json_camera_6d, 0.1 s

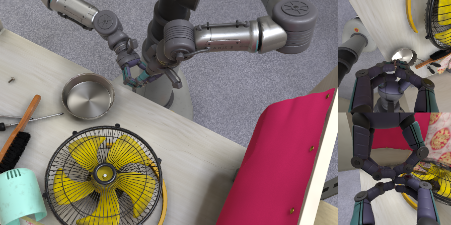R -58 -64 854, 52 85 -12, -74 37 -56, 0, tips 0 -6 84, 8 4 85, -8 5 85. L -55 -76 845, -44 37 82, -71 42 -57, 0, tips 0 6 84, 8 -6 85, -8 -1 83. Camera 913, 15 -44 -89
{"right": {"position": [-0.058, -0.064, 0.854], "rotation": [0.427, -0.379, -0.821, -0.743, 0.371, -0.558], "gripper": 0.000, "thumb": [0.000, -0.006, 0.084], "index": [0.008, 0.004, 0.085], "middle": [-0.008, 0.005, 0.085]}, "left": {"position": [-0.055, -0.076, 0.845], "rotation": [0.556, 0.827, -0.079, -0.708, 0.422, -0.567], "gripper": 0.000, "thumb": [0.000, 0.006, 0.084], "index": [0.008, -0.006, 0.085], "middle": [-0.008, -0.001, 0.083]}}

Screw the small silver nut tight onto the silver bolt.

{"right": {"position": [-0.058, -0.064, 0.854], "rotation": [0.427, -0.379, -0.821, -0.743, 0.371, -0.558], "gripper": 0.000, "thumb": [0.000, 0.005, 0.073], "index": [0.008, -0.004, 0.081], "middle": [-0.008, -0.008, 0.073]}, "left": {"position": [-0.055, -0.076, 0.845], "rotation": [0.570, 0.819, -0.070, -0.699, 0.439, -0.564], "gripper": 0.000, "thumb": [0.000, 0.007, 0.084], "index": [0.008, -0.007, 0.085], "middle": [-0.008, -0.001, 0.083]}}
